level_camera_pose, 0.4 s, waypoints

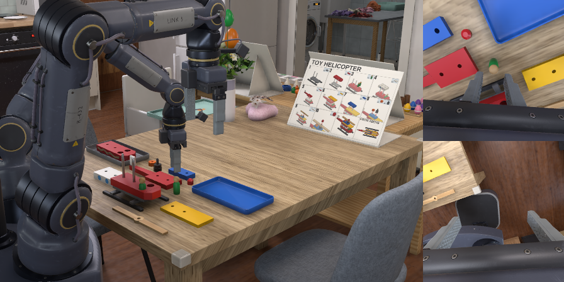R -16 336 1124, 0 100 0, 50 0 -87, 110. L -108 602 1549, 0 100 -1, 27 -1 -96, 34. Base. Camera 693, 0 32 95, 100 0 0
R496584531500600500550500413110 L473650637500600499527499404034 B500500500

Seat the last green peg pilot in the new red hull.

L473664637500600500526500403010
